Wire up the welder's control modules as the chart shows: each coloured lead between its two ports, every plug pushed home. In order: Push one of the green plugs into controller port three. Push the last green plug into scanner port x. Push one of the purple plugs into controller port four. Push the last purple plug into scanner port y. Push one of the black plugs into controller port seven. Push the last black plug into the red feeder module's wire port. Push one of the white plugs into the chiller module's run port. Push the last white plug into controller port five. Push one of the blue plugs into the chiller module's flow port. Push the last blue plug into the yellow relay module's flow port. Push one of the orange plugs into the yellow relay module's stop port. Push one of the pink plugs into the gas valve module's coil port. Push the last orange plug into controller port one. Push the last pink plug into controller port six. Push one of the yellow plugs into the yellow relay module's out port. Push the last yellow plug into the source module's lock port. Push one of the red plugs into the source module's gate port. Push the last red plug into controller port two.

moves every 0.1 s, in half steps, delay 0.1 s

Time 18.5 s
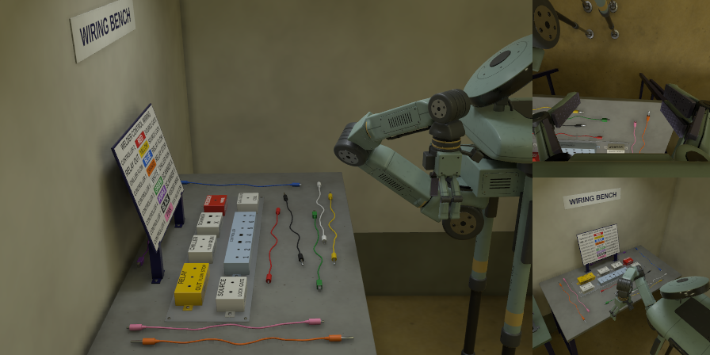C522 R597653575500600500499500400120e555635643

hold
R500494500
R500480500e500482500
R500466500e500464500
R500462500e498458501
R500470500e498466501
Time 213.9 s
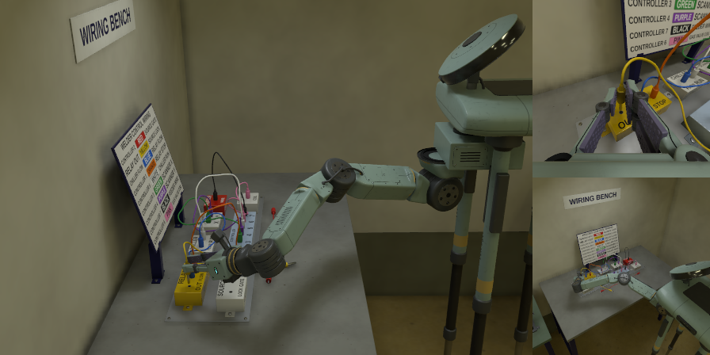C522 R445693584422535552555499584014e539656628

R499510502
R499512502
R500512500
R500510500
R500510500
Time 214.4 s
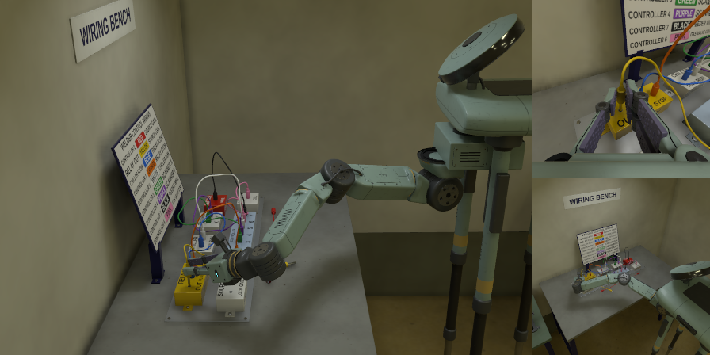C522 R445696584422535552555499584014e539657629

R500512500
R500512500
R500512500
R500514500
R500518500
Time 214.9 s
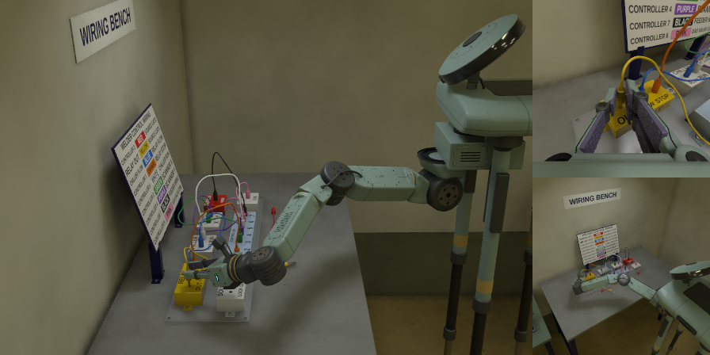C522 R445698584422535552555499584014e539658628

R500520500
R500516500
R500518500
R500522500
R499526502
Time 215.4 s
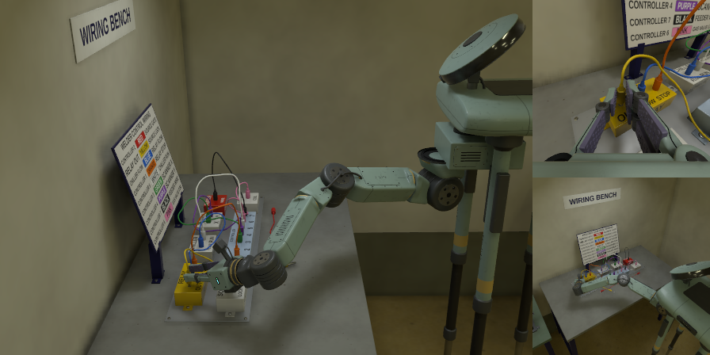C522 R445700584422534552555499583014e538659628

R499530502
R498528501
R499524502
R500522500
hold
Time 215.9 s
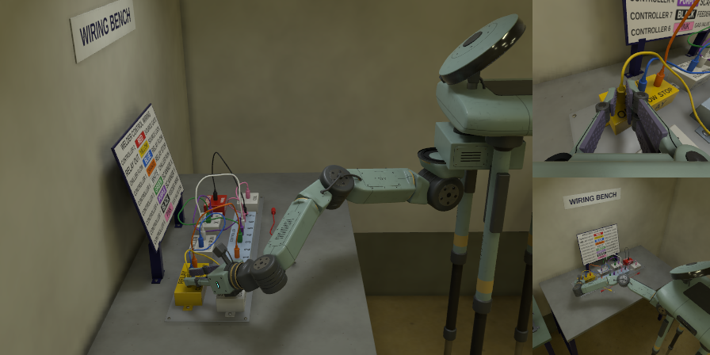C522 R445702584422534552555499584014e538661628

R499524502
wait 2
R500512500499500498500
R500502500500500500514
R500500500
hold
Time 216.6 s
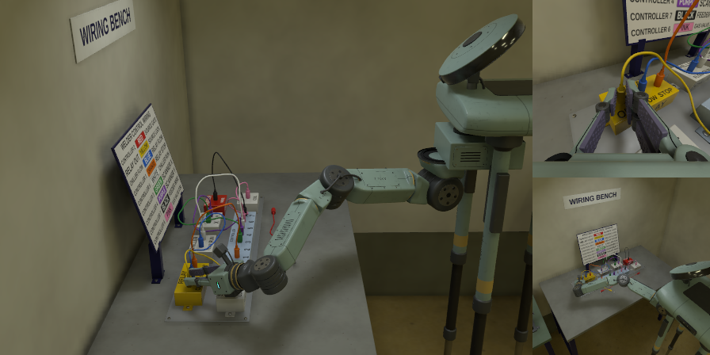C522 R445702584421533552555499584016e538661628

hold
R504498499
R522486488
R542472475498498499500
R568464471496492493500
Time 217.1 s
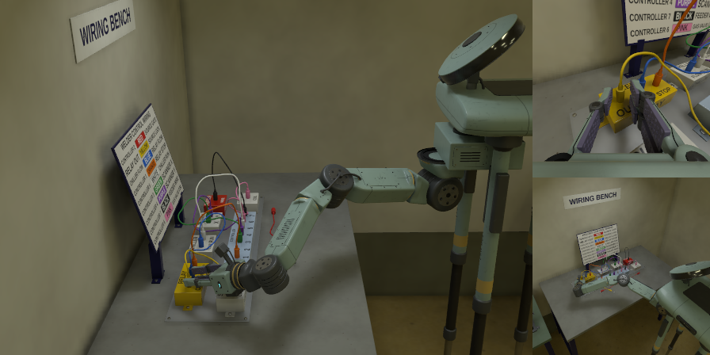C522 R447701583421533552555499584028e538659628

R588466481491488481500
R603480496486480469500
R616494508483472458500e491450607
R618502515484470452500e489472611
R617504514487470449500e493488600
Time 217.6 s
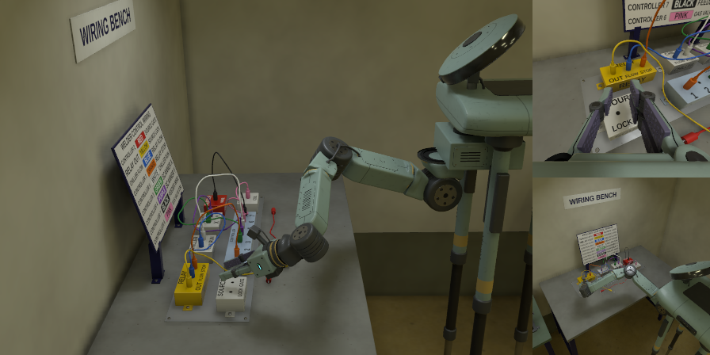C522 R473695580423554534540498592028e538644645

R617506512489472449500e489518584
R620506515492472448500e489528576
R612504521496472447500e493524562
R606504530499470446500e500512560
R586506549503470447500e504512566
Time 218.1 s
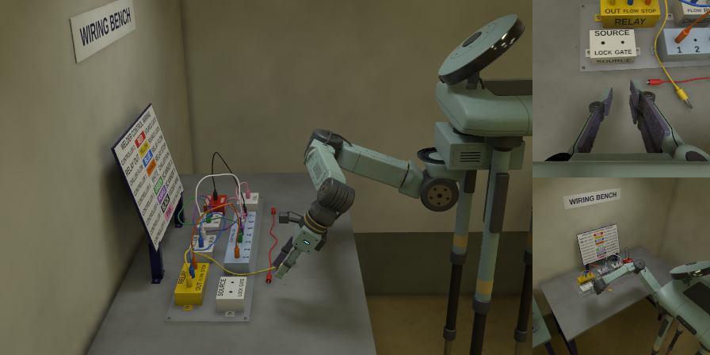C522 R508696585455589508507494600028e536647672

R565506570505470445500e505524572
R529504589509472446500
R498504603513472446500e513512564
R464502598515472446500e511496534
R439502585518472451500e502490494
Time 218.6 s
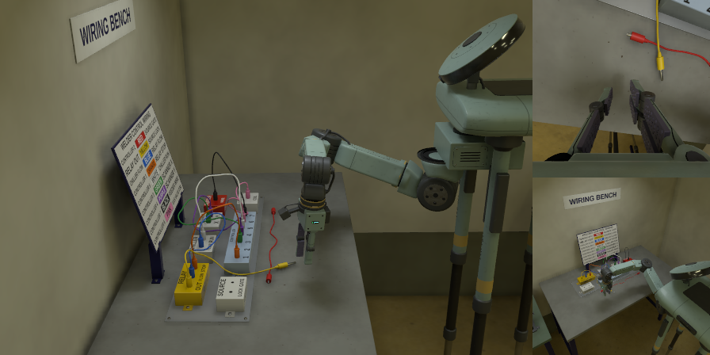C522 R518697605495600508479491597028e538651687

R425514568519474455500e493490465
R424526556519478462500e490492447
R453538533512488480500e490500462
R482542512
R495528503502498501500
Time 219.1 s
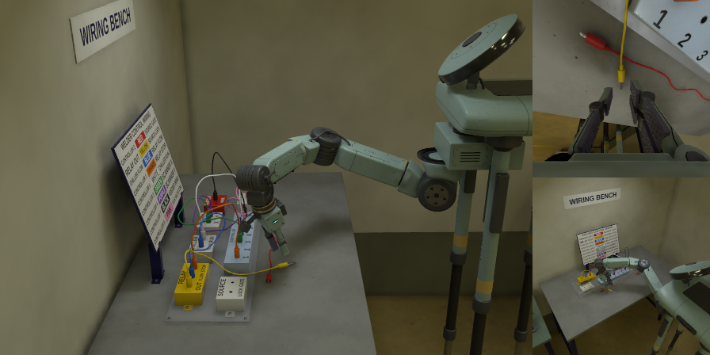C522 R501703622528593525456490589028e537650680

hold
hold
hold
hold
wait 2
R505516504491502495495
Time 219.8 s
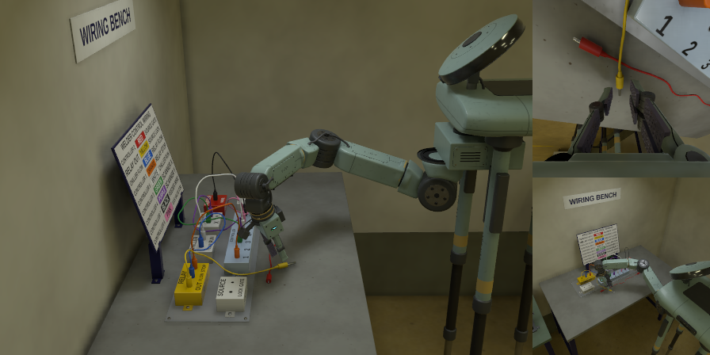C522 R501705622527593525455489589028e536651680

R510530509482502491500e504514537
R508538508485500494500e506502529
R503534503492500498500e503504513
R499520498e498508501
R492508498
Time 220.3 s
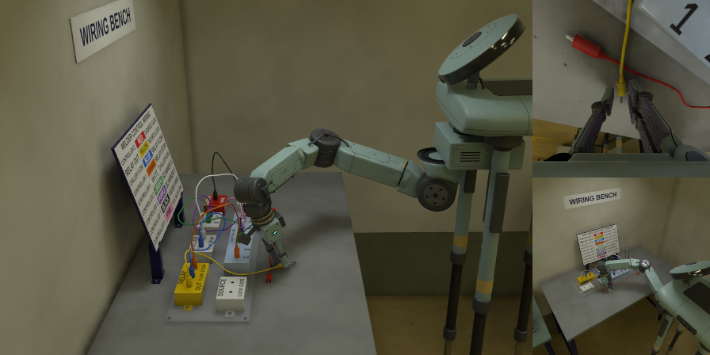C522 R503713623532593516455500590023e537653686

R489500495
R487502494500500500477
R491502495
hold
hold
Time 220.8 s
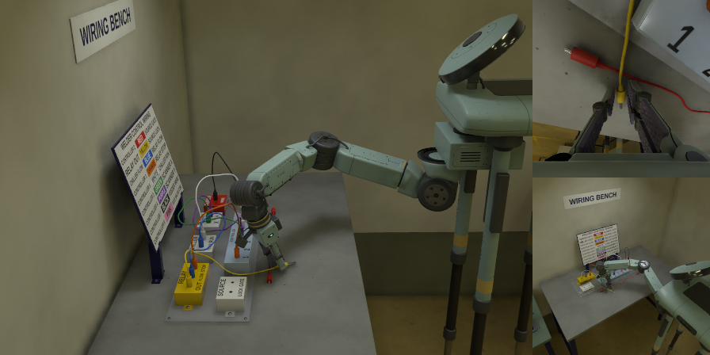C522 R500714622532593516456500590015e536654684

R500500500
hold
hold
hold
R500470500496500505500
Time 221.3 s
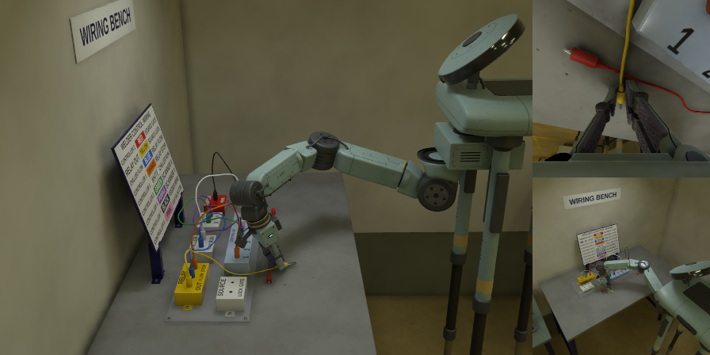C522 R500714622532593516456500590014e536654684

R499438498492500514500
R503416488489500524500
R508408477486500529500
R514404465482500534500e532454534
R517404455480500540500e524476532
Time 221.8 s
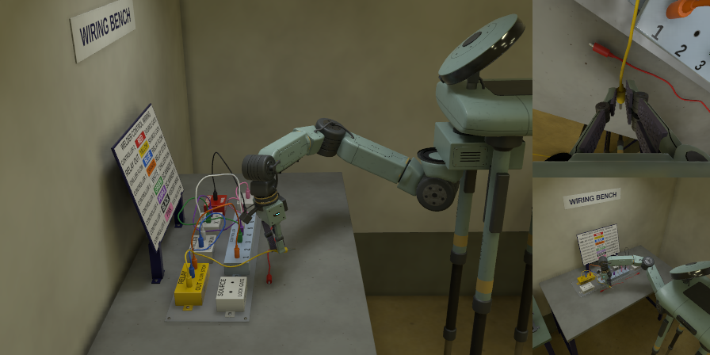C522 R501694618512599506456500590014e543641691

R518404449479500544500e515492527
R517406449477500543500e509500519
R507416446477500545500e503506513
R497434445476500547500e492520506
R480460445476498549500e492526508
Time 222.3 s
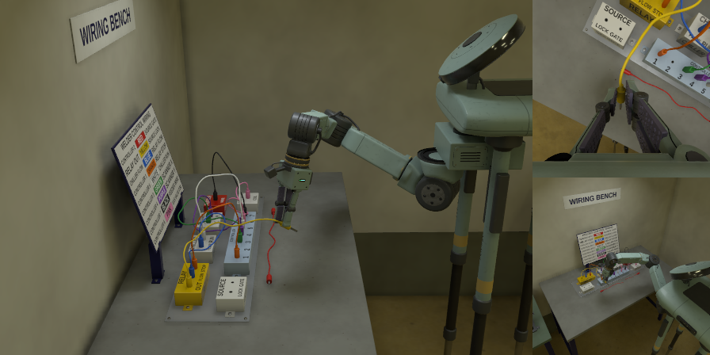C522 R505669604469594486456499590014e545641696

R461486445475500551500e496524515
R438520447475500553500
R423550449475498553500
R416568451473498551500
R414576453476498547500e477572502
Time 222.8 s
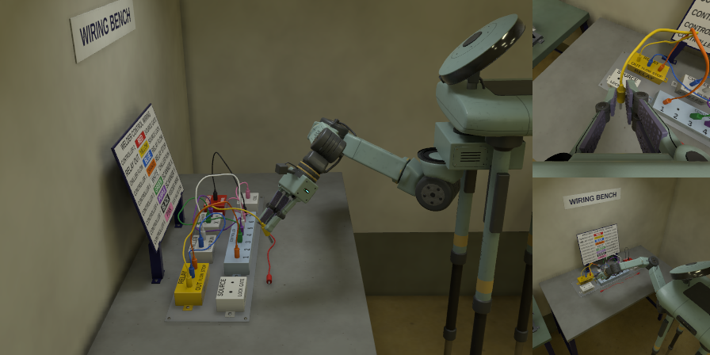C522 R490672590430563467456498590014e542652698

R423578457483496537500e476568489
R435574465489498524500e477564479
R457566477
R478554490499500504500
R490532497
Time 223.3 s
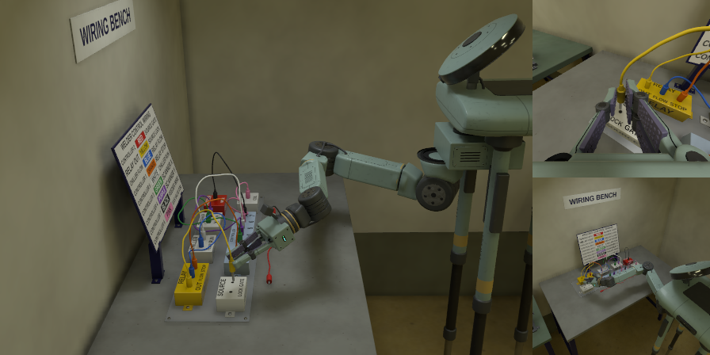C522 R473690580418541460455498589014e537667694

hold
hold
hold
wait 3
R500502500
R500506500498500501500
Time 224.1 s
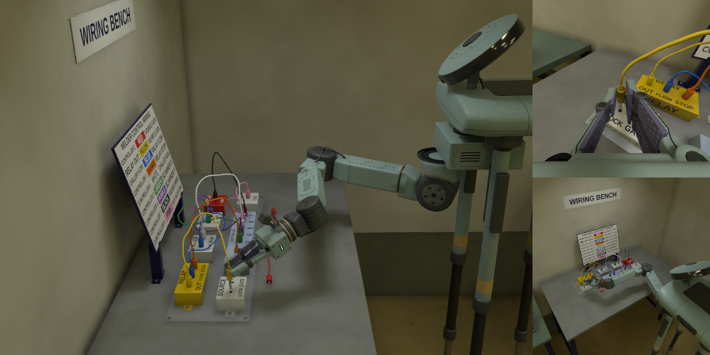C522 R472693580418540460455498589014e537668694

R500510500
R500510500
R500510500
R500512500
R500512500
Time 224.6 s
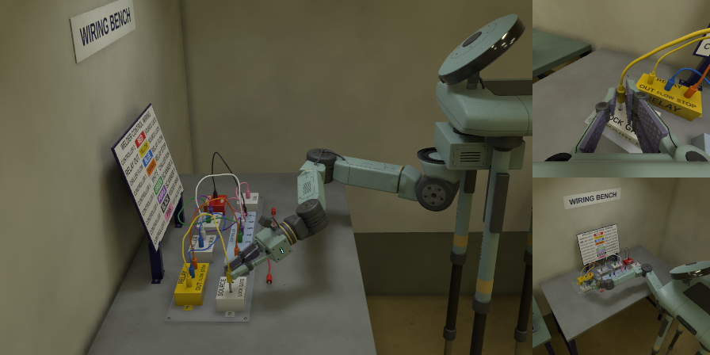C522 R472695580418539459455499589014e536671694

R500512500
R500512500
R500512500
R500514500
R500516500
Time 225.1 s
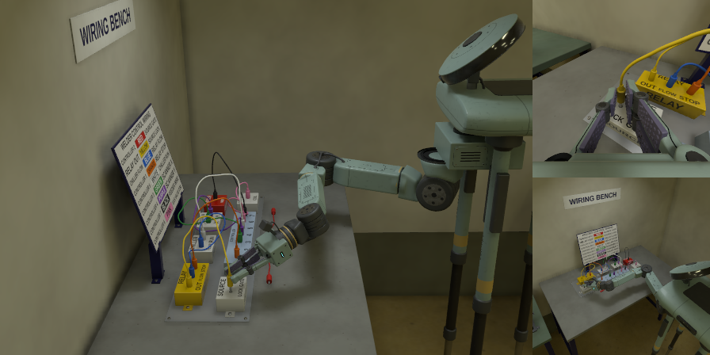C522 R472697580417539459455499589014e536673694

R500518500
R500516500e500500500
R500520500
R498522499
R498526499
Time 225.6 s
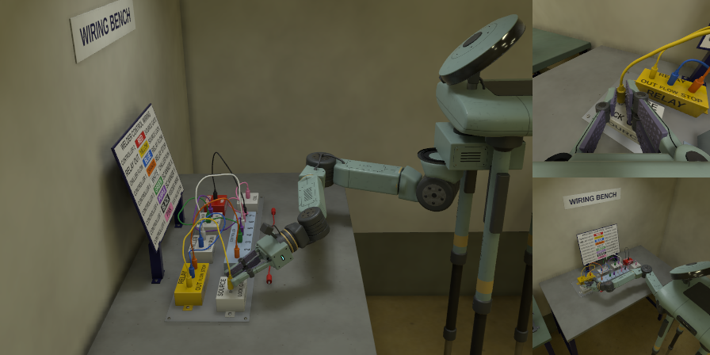C522 R473699580417537459455498589014e536674694

R498530499
R498526499
R498522499
R498522499
R498524499
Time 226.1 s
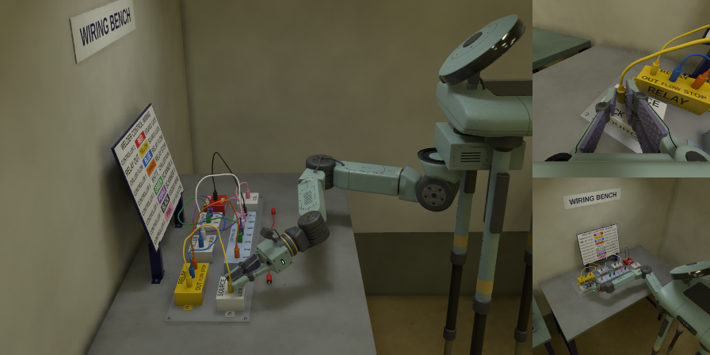C522 R473702580417537459455499589014e536676694

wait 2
R498524499504500495500
R498518499
R499508502501500498500
R499502502498500499514
R499500502
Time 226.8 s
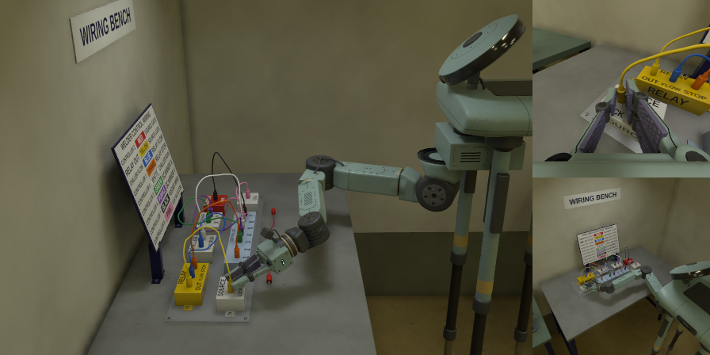C522 R473702580416536458455498589014e536677695

hold
hold
R498500499
hold
R508496502
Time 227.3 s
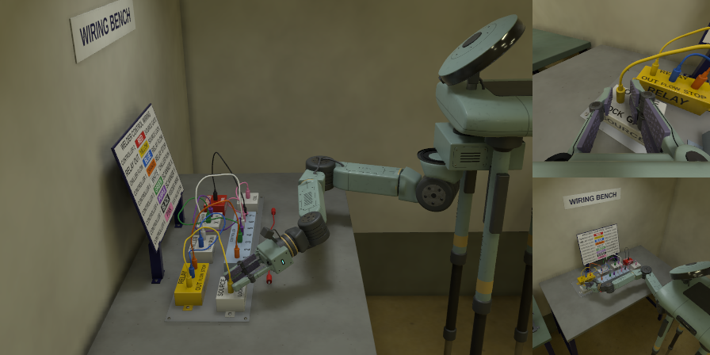C522 R472702580417536459455499589028e536677695

R527482514e507480512
R545468523
R555454528
R560444531503504497500
R561434534504510493500
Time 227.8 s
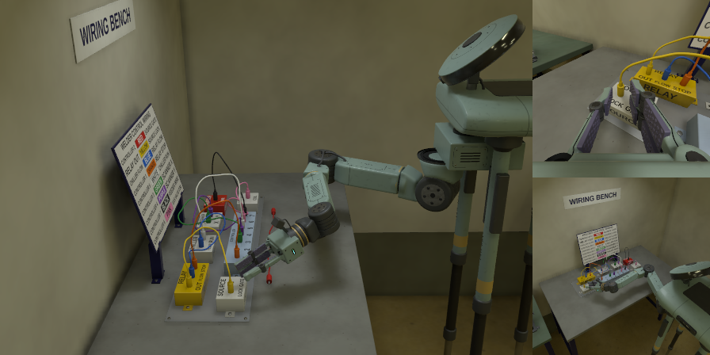C522 R481696584417536458455499589028e539672700

R552434536506520485500e508430492
R529448529511534476500e495422457
R509464521513542470500
R501472517509546467500
R501476519507546467500
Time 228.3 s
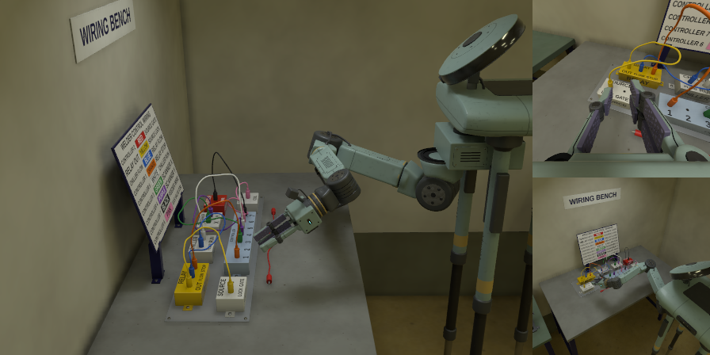C522 R492680593418555485481498598028e539653691

R502480521506546464500
R502486523502548465500
R499492527497548466500e497476451
R498496529495546465500e505468466
R500498531493546467500e503478474
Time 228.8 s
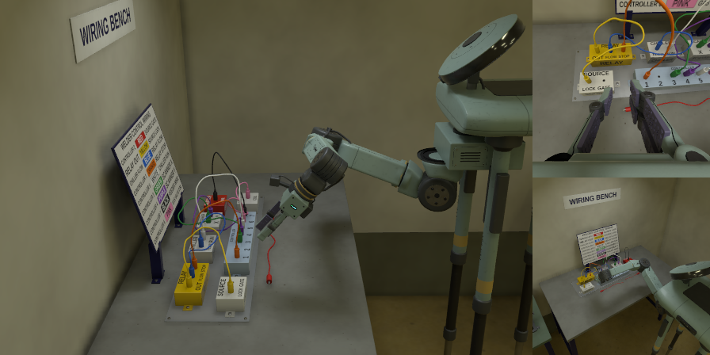C522 R492676599438577515520497598028e537647678

R500504529490546468500e505480481
R499512525488546470500e504488487
R501514519485544471500e497506489
R502520515481544472500e497502495
R501526511480544476500e497506503
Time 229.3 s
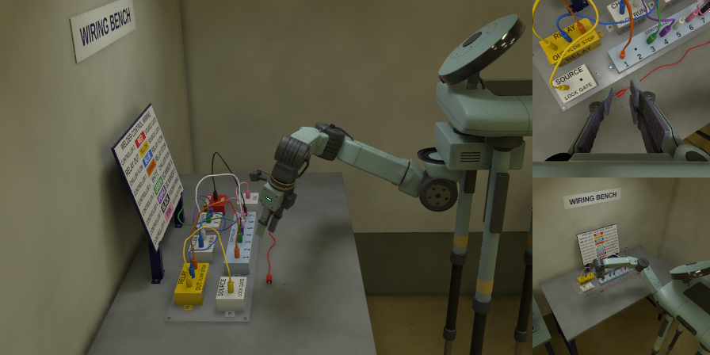C522 R492679607478594524561494579028e538643673

R500528508477546477500e493520510
R500532506475546476500
R500530506474544480500e498518531
R501530504474544482500e503514540
R501528504471546484500e504524551
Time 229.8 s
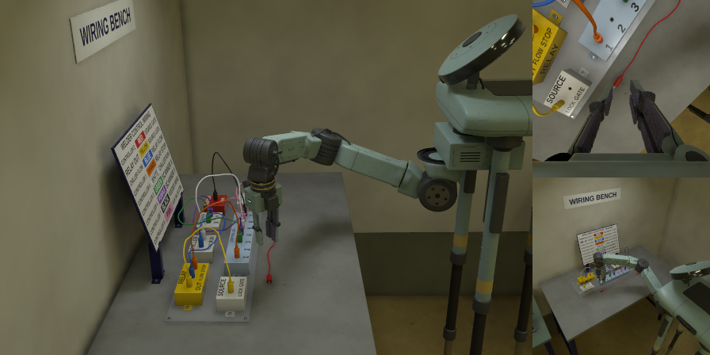C522 R492687609506600505588492547028e537648680

R499530504468546487500
R498530506468546489500
R501532504469544491500
R499542504471540494500
R499548504478530498500
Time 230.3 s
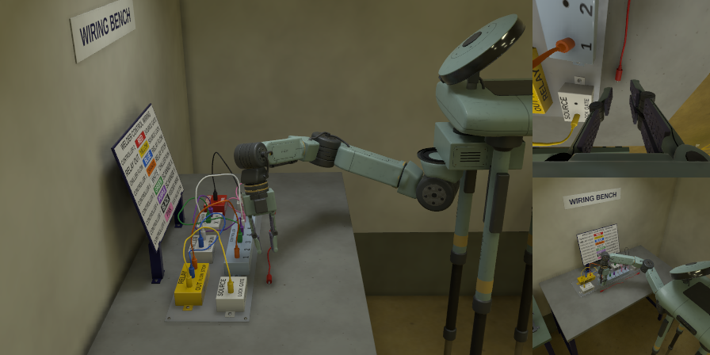C522 R492694610513596475599490512028e539657694

R499550502488516499500
R500540500
R500522500
hold
hold
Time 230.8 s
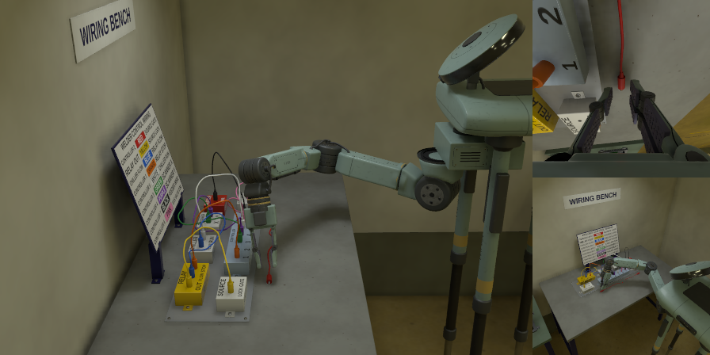C522 R492705610510593464599489498028e541666702

hold
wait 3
R502520499
R505538497499500502500
R505542497
R502532499500500500472
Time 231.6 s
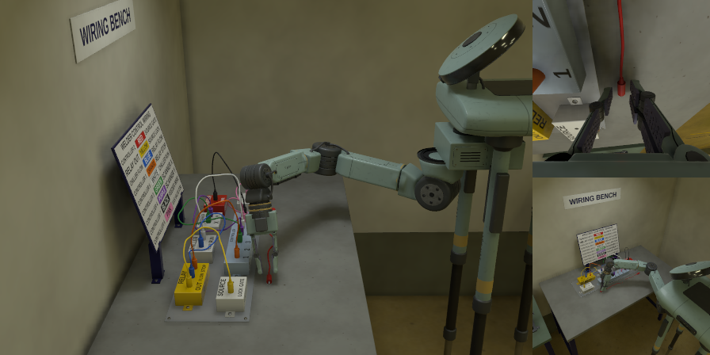C522 R493711610509593463599490499028e541667703

R502518501
hold
hold
R498502499
hold
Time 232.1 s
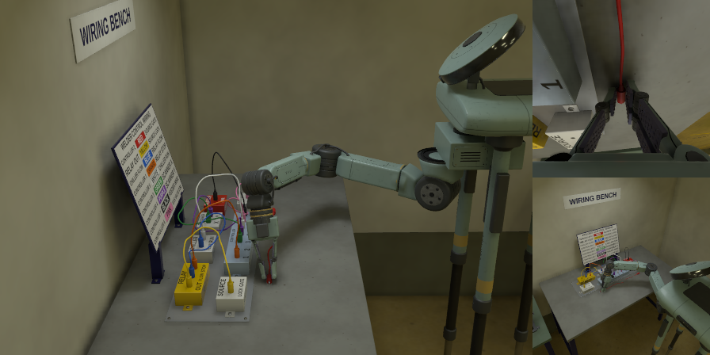C522 R493714610509593464599490498014e541669704

hold
hold
hold
hold
R500472500507500504500
R502440499515496506500e494452476
